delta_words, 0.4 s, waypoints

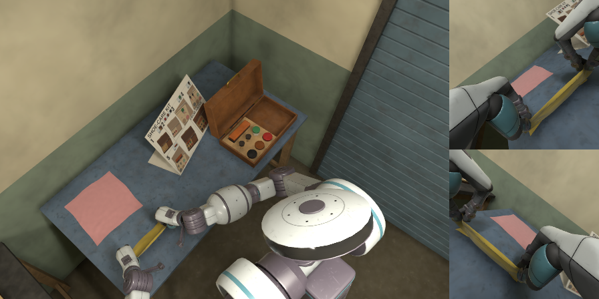R -267 1515 543, -16 98 13, -86 -20 47, 0, tips 22 41 152, 30 58 153, 7 58 153. L -400 1516 380, -15 98 14, 62 20 -76, 0, tips 22 -42 152, 31 -58 154, 6 -55 152. Base. Camera 1608, 0 85 52, 100 0 0

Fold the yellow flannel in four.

R right 35 down 45 near 25 tipaway 6 tipleft 6t503527490i499483491m500493496 L right 30 down 45 near 30 tipaway 5 tipleft 7t503471489i497519491m501504497 B500500500
